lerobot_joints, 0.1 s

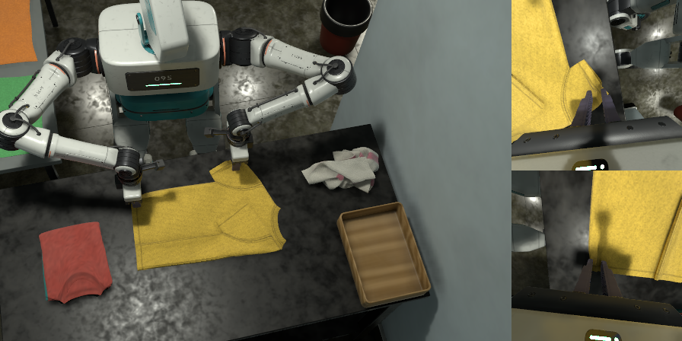R joints 107 32 -111 115 -82 73 -12, 387 -112 14, 0 0 -100, 100 2 0, 20. L joints 122 51 -126 140 94 -69 -7, 293 199 14, 0 0 -100, -100 -2 0, 22. Torso joints 198. Base. Camera 1182 7 1882, -41 12 -90, 13 99 7
{"right_j1.pos": 107.4, "right_j2.pos": 32.5, "right_j3.pos": -111.5, "right_j4.pos": 115.4, "right_j5.pos": -81.7, "right_j6.pos": 72.9, "right_j7.pos": -12.4, "right_grip.pos": 16, "left_j1.pos": 121.6, "left_j2.pos": 51.3, "left_j3.pos": -126.4, "left_j4.pos": 139.9, "left_j5.pos": 94.5, "left_j6.pos": -68.7, "left_j7.pos": -7.0, "left_grip.pos": 17, "t1.pos": 198.1, "forward.pos": 0.0, "left.pos": 0.0, "turn_left.pos": 0.0}

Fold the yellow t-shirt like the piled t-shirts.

{"right_j1.pos": 107.0, "right_j2.pos": 32.3, "right_j3.pos": -111.6, "right_j4.pos": 115.0, "right_j5.pos": -81.5, "right_j6.pos": 72.9, "right_j7.pos": -12.7, "right_grip.pos": 13, "left_j1.pos": 121.5, "left_j2.pos": 51.3, "left_j3.pos": -126.4, "left_j4.pos": 139.9, "left_j5.pos": 94.3, "left_j6.pos": -68.6, "left_j7.pos": -6.9, "left_grip.pos": 14, "t1.pos": 197.8, "forward.pos": -0.1, "left.pos": 0.0, "turn_left.pos": 0.0}
